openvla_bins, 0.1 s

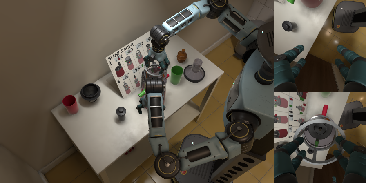R 97 -131 1245, 0 53 85, 81 49 -30, 69, tips 19 -44 132, 19 41 131, -19 39 131, -19 -43 131. L 63 97 1160, -1 53 85, 93 31 -18, 71, tips 18 44 131, 19 -44 131, -19 -44 131, -19 44 131. Base. Camera 1337, 1 -53 -85

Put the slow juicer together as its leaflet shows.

128 129 129 126 125 126 255 128 128 128 128 128 128 128 128 128 128 128 128 128 128 128 128 128 128 164 128 128 128 128 128 128 128 128 128 128 128 128 128 128 128
